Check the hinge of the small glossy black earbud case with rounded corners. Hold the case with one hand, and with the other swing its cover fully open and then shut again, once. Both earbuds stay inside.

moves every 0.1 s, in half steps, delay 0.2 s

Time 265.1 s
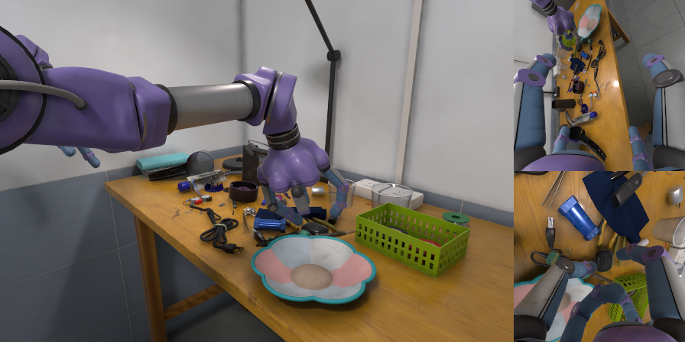C517 R528575408528592526596473490054t500482679i555500679m500555679r526500613 L414537447573565480462515409195t500610679i610500679m500390679r390500679

Rt500521484
Rt500518484
Rt500515486
Rt500513487
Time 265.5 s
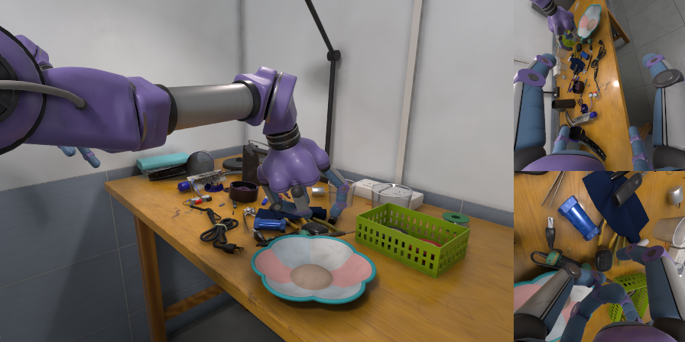C517 R528575408528592526596473490028t500508661i555500679m500555679r526500613 L414537447573565480462515409195t500610679i610500679m500390679r390500679

Rt500512488
Rt500512486
Rt500512484
Rt500512484
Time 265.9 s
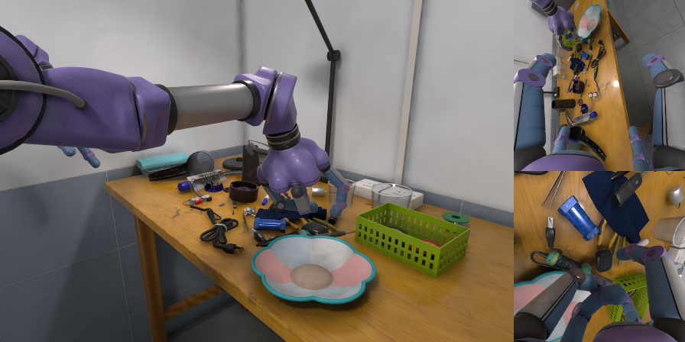C517 R528575408528592526596473490017t500519651i555500679m500555679r526502611 L414537447573565480462515409195t500610679i610500679m500390679r390500679

Rt500511484
hold
R503508504t500507488
R503518508498500500500t500507488
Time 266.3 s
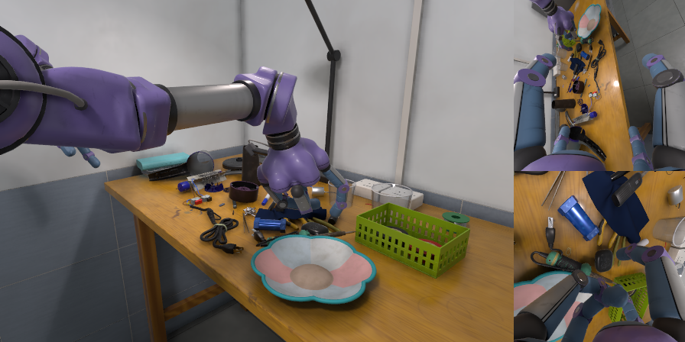C517 R528576408528592526596473490012t500524645i555500679m500555679r527503609 L414537447573565480462515409195t500610679i610500679m500390679r390500679

R504526509
R503530508498500502500
R503532504
R501532504
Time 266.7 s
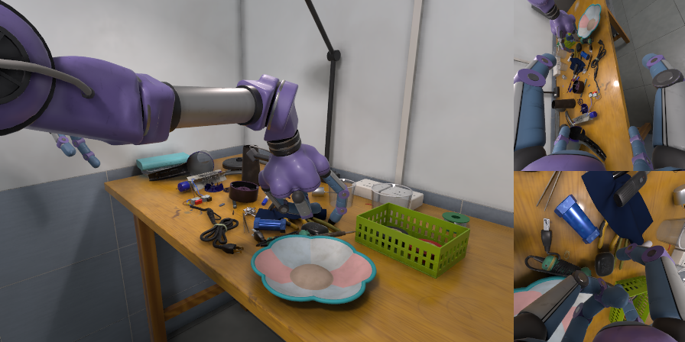C517 R529581409528593524596474491012t500524642i555500679m500555679r527503609 L414537447573565481462515409195t500610679i610500679m500390679r390500679

R498528500
R500518500
hold
hold
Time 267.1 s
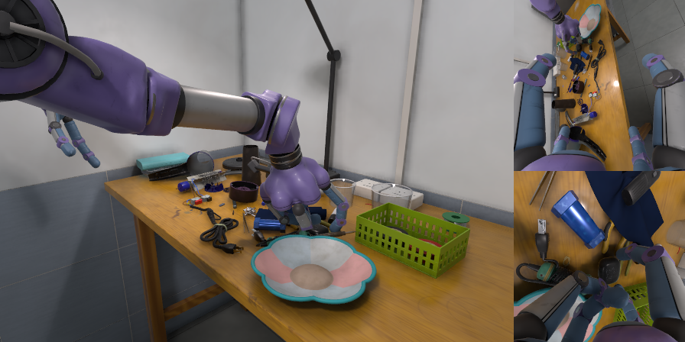C517 R529586410527593524596474491012t500524643i555500679m500555679r527503609 L414537447573565480462515409195t500610679i610500679m500390679r390500679

R500500500
hold
hold
R493500495498500502500
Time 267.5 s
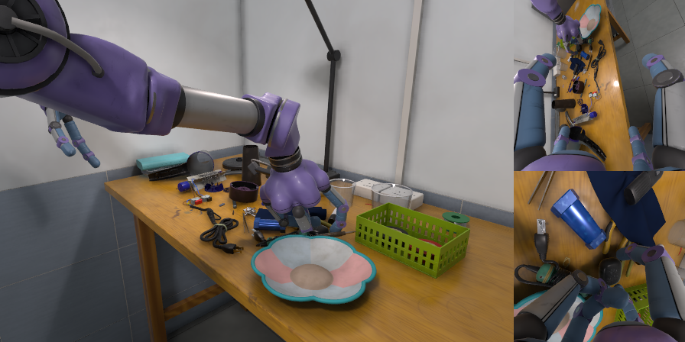C517 R529587410527593524596474491012t500524642i555500679m500555679r527503609 L414537447573565480462515409195t500610679i610500679m500390679r390500679

R486500488497500505500
R481500485493500507500
R481500485492498510500
R486500490493498507500m500499500
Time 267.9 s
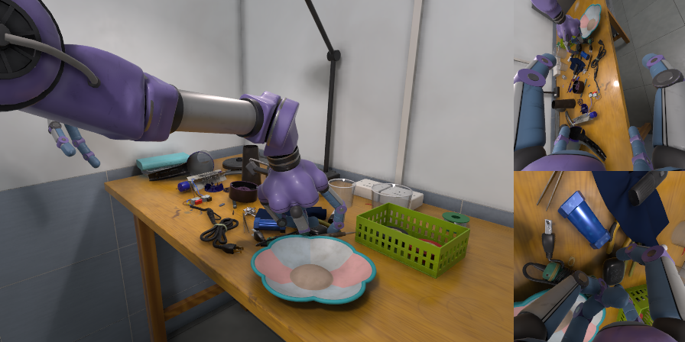C517 R527587408525594522597477491012t500525642i555500679m500555679r527503608 L414537447573565480462515409195t500610679i610500679m500390679r390500679

R492502491495500505500
Ri498499499m499498499
Ri497498499
Ri497498499m498498499
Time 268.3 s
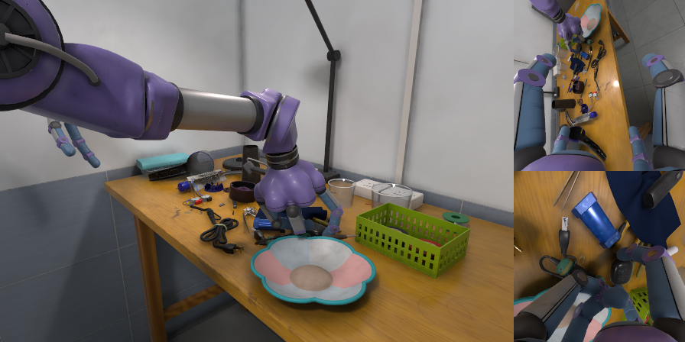C517 R524587406521596519598480493011t500524643i556501679m500555679r527503608 L414537447573565480462515409195t500610679i610500679m500390679r390500679

Ri497498500
Ri498499500m499495500
Ri494500501m500495502
Ri495501502m501495502
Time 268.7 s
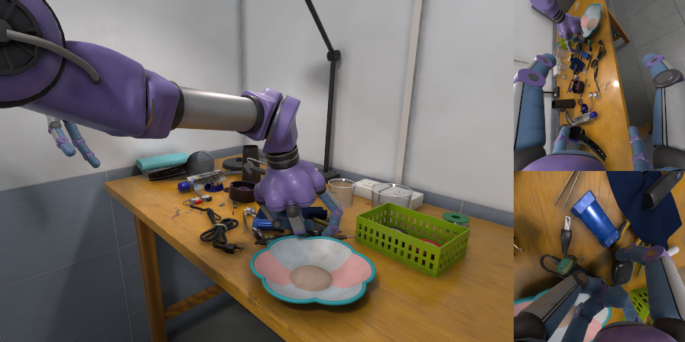C517 R524587406521596519598480493009t500525642i553499679m499553678r527503608 L414537447573565480462515409195t500610679i610500679m500390679r390500679

R500502500m502495501
Rm503495501
Rm504495501
Rm505495501
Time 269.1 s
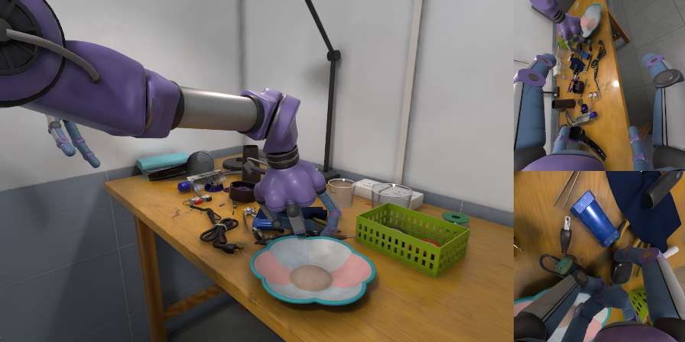C517 R525587406521596519598480493006t500524643i550500681m499549680r527503608 L414537447573565480462515409195t500610679i610500679m500390679r390500679

Rm505495501
Rm506495501
Rm505493500
hold
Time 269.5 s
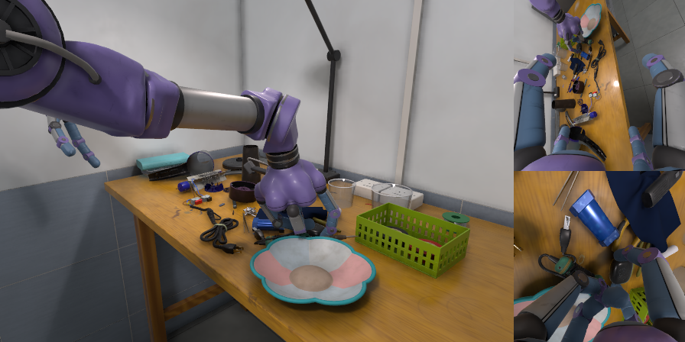C517 R525586406521596519598480492004t500525642i551499681m500548683r527503608 L414537447573565480462515409195t500610679i610500679m500390679r390500679

hold
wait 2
R496492501 L504500499495498497500t500492500i491500500m500509500r509500500
R494478499 L508500501489496494500t500488500i488500500m500512500r512500500
R490456500 L513498502481492487500t500489500i489500500m500511500r511500500
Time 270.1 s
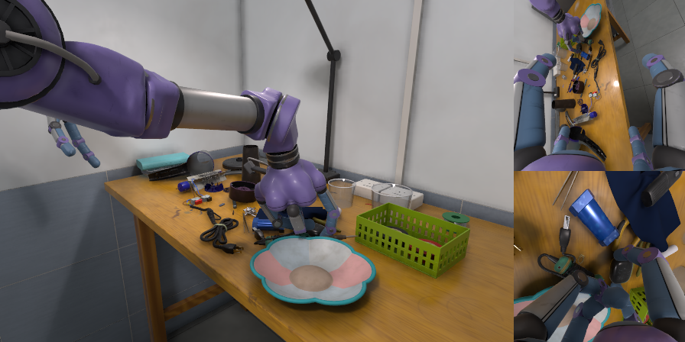C517 R525586406521596519598480492004t500524643i551498681m500547683r527503607 L414537447574565480462515409195t500610679i610500679m500390679r390500679

R486438500 L516496501476490482500t500492500i489500500m500511500r511500500
R475418507500494502500 L517496503472488481500t500495500i489500500m500511500r511500500
R466406512502488502500 L519496503468488479500t500495500i489500500m500511500r511500500
R455402518502482502500 L521494502468488479500t500494500i489500500m500511500r511500500
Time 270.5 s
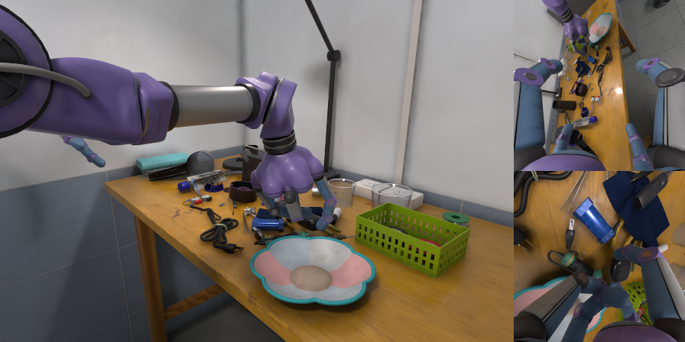C517 R522576406521596519598480493002t500525642i552497681m501546683r527503608 L417536447581554476469504405170t500596679i594500679m500406679r406500679

R445406524503480504500 L521494502468488477500t500493500i489500500m500511500r511500500
R439410531505478503500 L521496502468486477500t500492500i489500500m500511500r511500500
R433414534505476503500 L518498501468486479500t500491500i489500500m500511500r511500500
R427420537505474503500 L520496498468488479500t500491500i488500500m500512500r512500500
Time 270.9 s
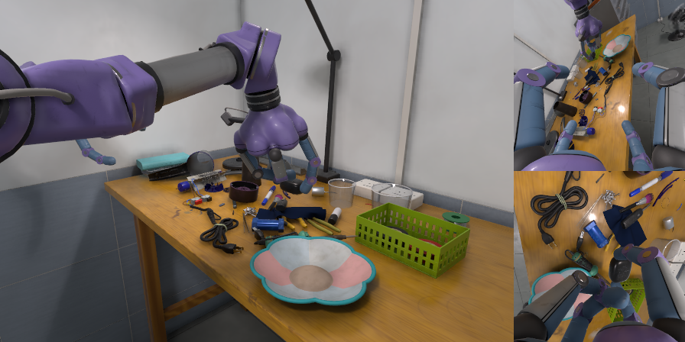C517 R512556410517596524598481505003t500524643i552497681m501546683r527503607 L422534448590534473476485404149t500588679i581500679m500419679r419500679

R424426542505472503500 L520498500468488477500t500491500i488500500m500512500r512500500
R420432543505472503500 L522496500468488477500t500491500i488500500m500512500r512500500
R416434543505472503500 L522496500468488479500t500491500i488500500m500512500r512500500
R415438546505470503500 L520496500468486479500t500489500i488500500m500512500r512500500
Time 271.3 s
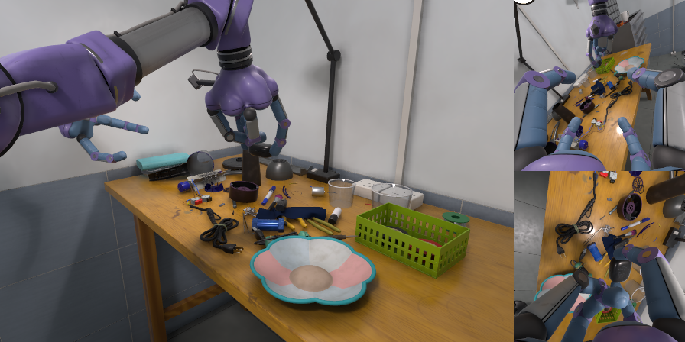C517 R496540418511595530596482523002t500525641i552497681m501546683r527503608 L426533448596513475481465408124t500577679i567500679m500433679r433500679

R413442548507470503500 L520498500468486479500t500488500i488500500m500512500r512500500
R411446546507470505500 L520496500468488479500t500488500i494500500m500506500r506500500
R410452543505472505500 L522494500468488479500t500488500i495500500m500505500r505500500
R417460537505474503500 L520494500468488479500t500496500i498500500m500502500
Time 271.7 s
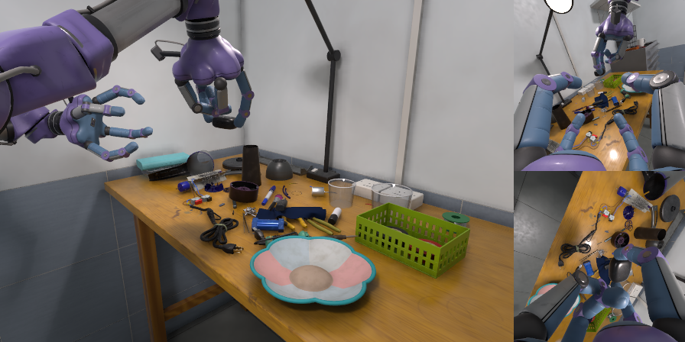C517 R477527428502593536589482542002t500525642i552497681m501546683r527503607 L431531448598494483482446417097t500563679i553500679m500447679r447500679

R424468532504476501500 L520496498470490481500t500495498i489500497m500511497r511500497
R437478523505480503500 L518496499475492484500t500494500i499500500m500501500r501500500
R448484517505484503500 L514498500479492487500t500492499i492500498m500508498r508500498
R461490511502490502500 L510498498484494493500t500498500i504500501m500496501r496500501
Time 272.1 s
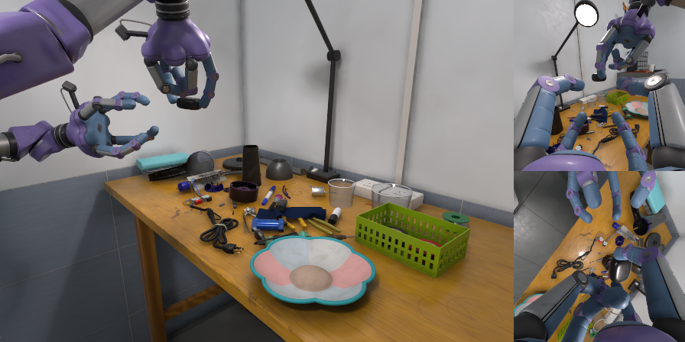C517 R460519436494592539580481558002t500525641i552497681m501546683r527503608 L436529449597477494479432430081t500555678i546500678m500454678r454500678

R472494505 L508498499491496496500t500499500r496500501
R486498500 L504498499495498497500i505500501m500495501
Lt500500501
hold
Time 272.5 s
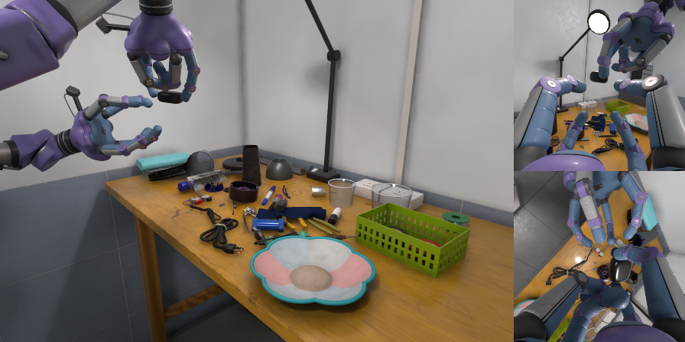C517 R452517438491591539576481562002t500525642i552497681m501546683r527503608 L438529449596471500478426436078t500550678i548500678m500452678r452500679

hold
L508502501500502500500
L516502501500506502500
L529498503498512502500
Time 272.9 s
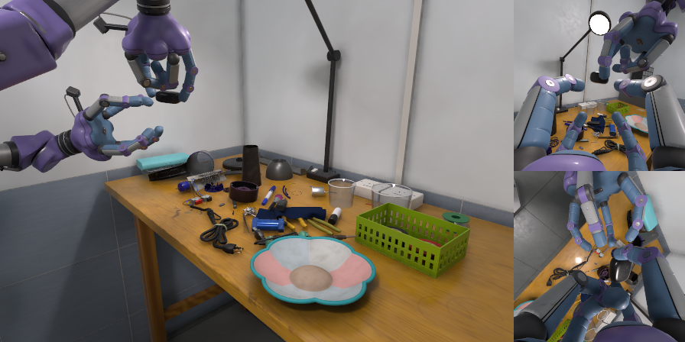C517 R452517438491591539576481562002t500525642i552497681m501546683r527502607 L438529449596471500478426437080t500550679i549500679m500451679r450500679

L537496502499514504500
L543494500
L540494499500504502500
L532494498
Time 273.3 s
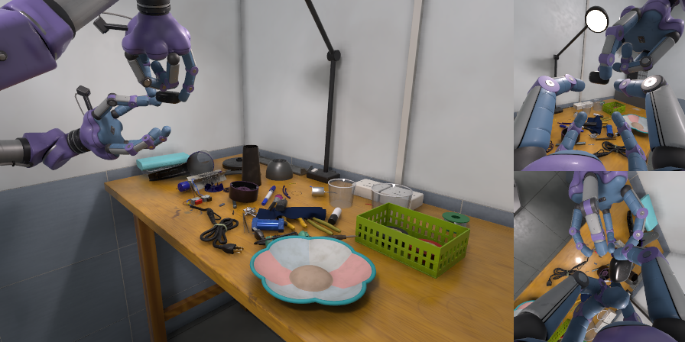C517 R452517438491591539576481562002t500525642i552497681m501546683r527503608 L444528449596472493474425439080t500550679i549500679m500451679r450500679

L524494500
hold
L504498499
hold
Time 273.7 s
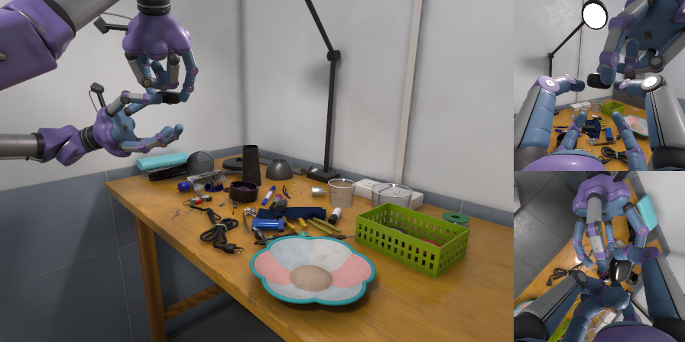C517 R452517438491591539576481562003t500524643i552497681m501546683r527502607 L451527448596473492473425439080t500550679i549500679m500451679r450500679

hold
L498496500t500487500i489500500m500511500r512500500
L498492502
L496490503506498499500t500488499i488500500m500512500r513500499
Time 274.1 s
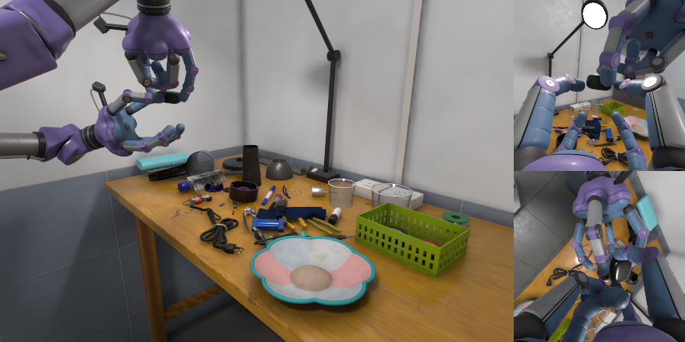C517 R452517438490591539576481562002t500525641i552497681m501546683r527503607 L451527448596473492474425439080t500550679i549500679m500451679r450500679

L497490505512496500500t500499499i501500500m500505500r506500499
R500500500 L499490504516496499500t500498499i498502499m500501500r501500500
L498490502516496499500t500493497i490503496m500507497r507500497
L498494500512496498500t500487496i480503493m500515494r515500494
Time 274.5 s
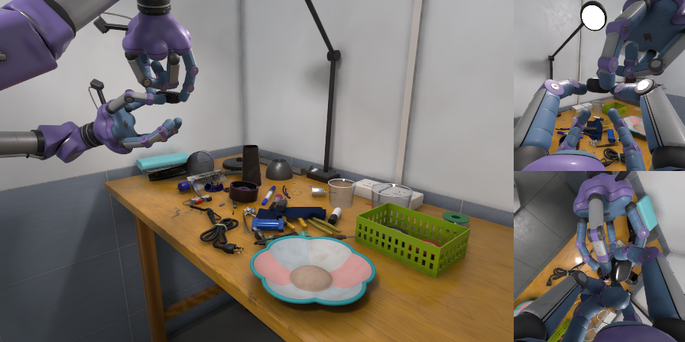C517 R452517438490591540576481562002t500525642i553497681m502546683r528502607 L450525449596473492475429435057t500539679i543498680m500462679r463500679

Lt500484494i475504490m500520491r521500491
R502500500500500500500m503495499 L500500500i478507491r515500493
Rm504494499 Lt500485493i481511492m500508496r508500496
R500498500 Lt500487495i487515495m500500501r500500501
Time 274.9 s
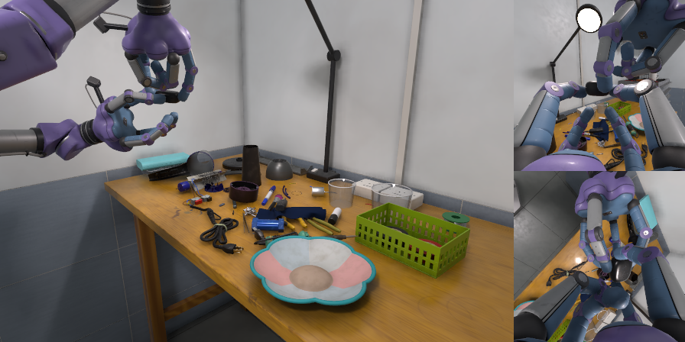C517 R452517438490591539576481562002t500525641i553497681m502546683r527502607 L450524449596473492476434429038t500535678i535491677m500478672r479500672

Ri494503499m504494499 Lt500489496i491516497m500495503r495500503
Lt500490497i492516498m500493504r493500504
Rm505494499 Lt500491496i494515498m500493503r493500503
Lt500493497i496512498m500492503r492500503
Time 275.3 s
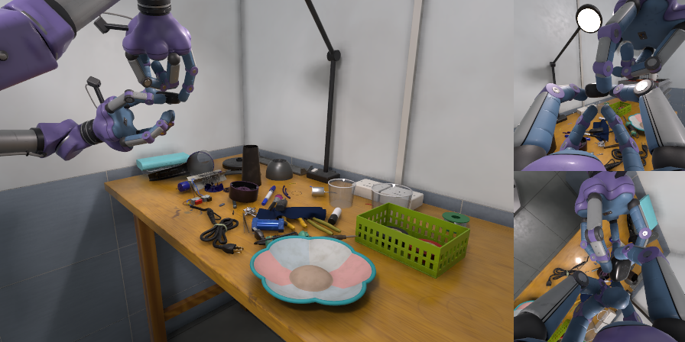C517 R452517438490591539576481562002t500525642i553497681m502546684r528502607 L450524449596473492476434429037t500536679i535492677m500479672r480500672

R500498502 Lt500494498i497510499m500492503r492500503
R500494502
R502492502 Lt500491496i490510496m500501500r501500500
R503490504 Lt500489495i487510495m500505498r505500498
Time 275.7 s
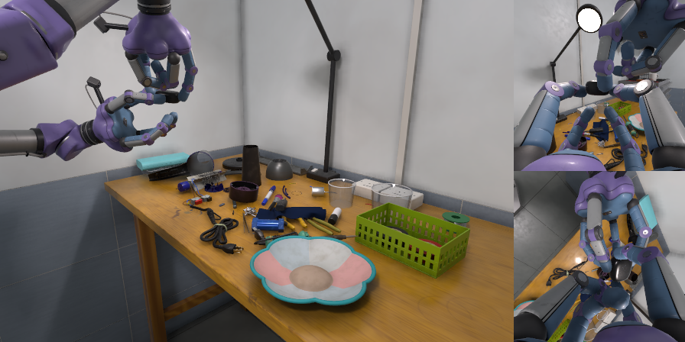C517 R452516438490591540576481562001t500525641i553496681m503545684r527502607 L450524449596473492476433430047t500537679i539495679m500470676r471500676

R503486508
R504482509 Li486510495
R504478513 Lt500490496
R505480517
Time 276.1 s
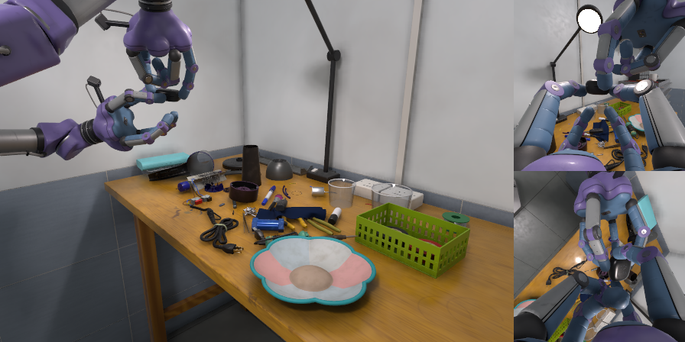C517 R453514439490592539576482562000t500525642i552495681m502544684r528502607 L450524449596473493476433430043t500536679i539495679m500474674r475500674

R504484524m502498500
R505488526
R504492524
R504498520
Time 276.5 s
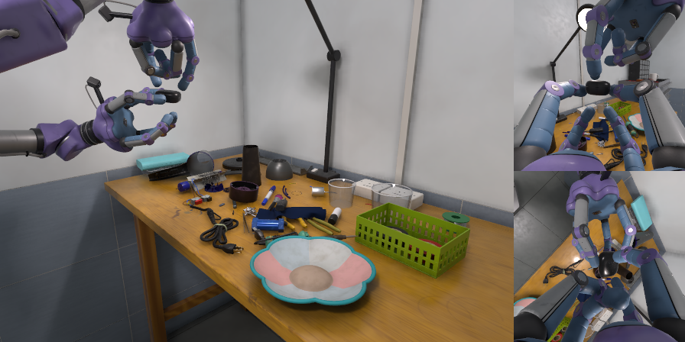C517 R454510443490591539576481562000t500525642i548500681m508540683r527502607 L450524449596473492476433429042t500536679i539495679m500474674r475500674

R502500514t500505491
R502502510
hold
Rt500506491
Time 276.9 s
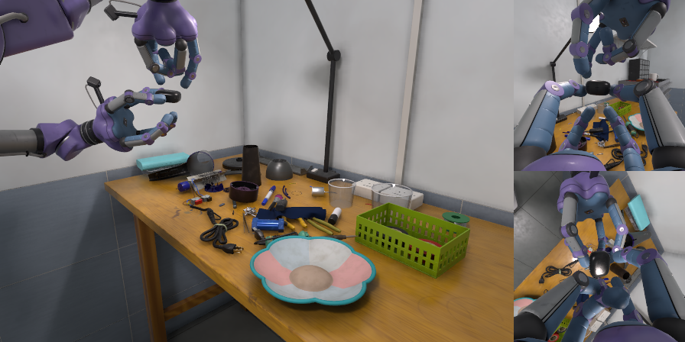C517 R455510447490591539576481562000t500525641i548500681m508539683r528502607 L450524449596473492476433429042t500536679i539495679m500474674r475500674

hold
Rt500506492
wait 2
Rt500506491
R498498500
Rt500505491
hold
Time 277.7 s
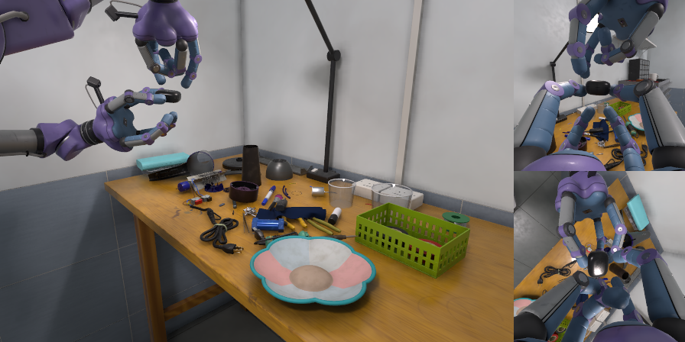C517 R455510447490591540576481562000t500525641i548500681m508539683r528502607 L450524449596473492476433429042t500536679i539495679m500474674r475500674

Rt500506491
hold
Rt500506491i505500498m492505499
hold
Ri506500498m494505499
Ri504500500m498505499
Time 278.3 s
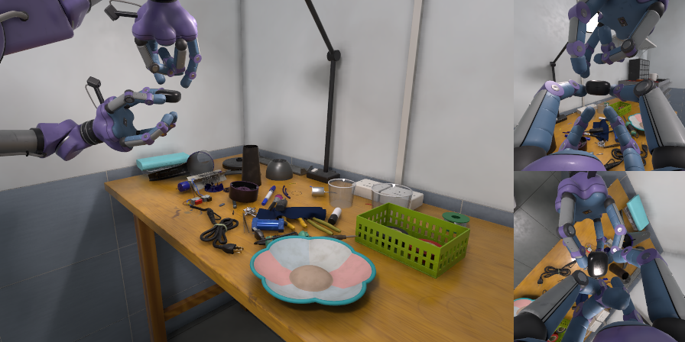C517 R454510447490591540576481562000t500525642i549500680m504541683r528502606 L450524449596473492476433429042t500536679i539495679m500474674r475500674

Ri503500500m500505498
Rm500505498
Rm500505498
Rm500505499
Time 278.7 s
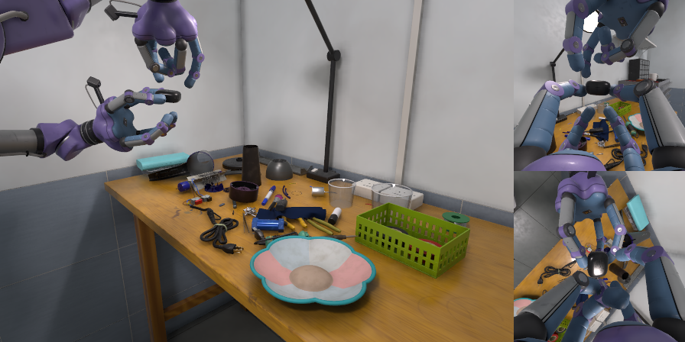C517 R454510447490591540576481562002t500525641i554500679m500547681r528502607 L450524449596473492476433429042t500536679i539495679m500474674r475500674

Rm500506499
Rt500506491
hold
hold
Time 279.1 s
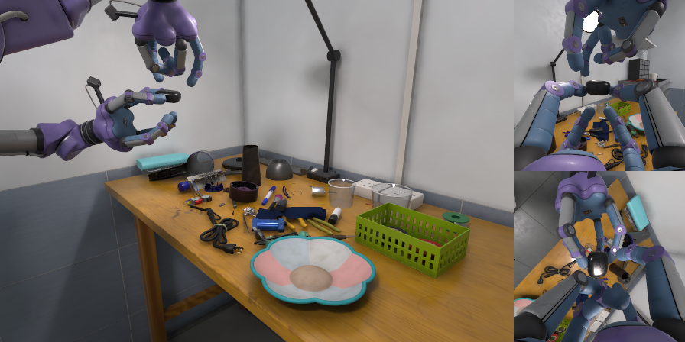C517 R454510447490591540576481562009t500525642i555500679m500553679r528502606 L450524449596473492476433429042t500536679i539495679m500474674r475500674

R490512475500502500500t500505491
R480524455500504498500
R480530455500504498500
R484526468498504500500t500505491
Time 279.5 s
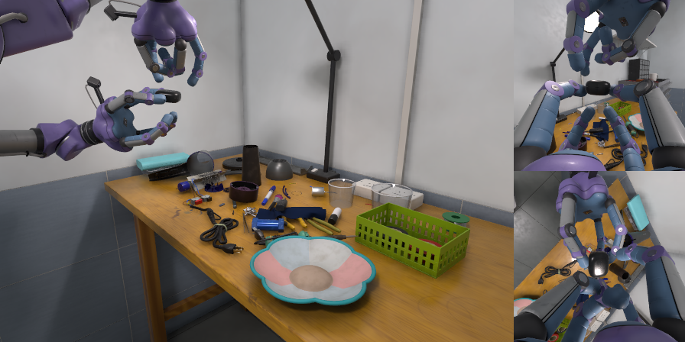C517 R453511444491591540577481561010t500525641i555500679m500555679r528502607 L450524449596473492475433430042t500536679i539495679m500474674r475500674

R491522481498504500500t500506491
R494514491
R498508498t500506491
Rt500506491
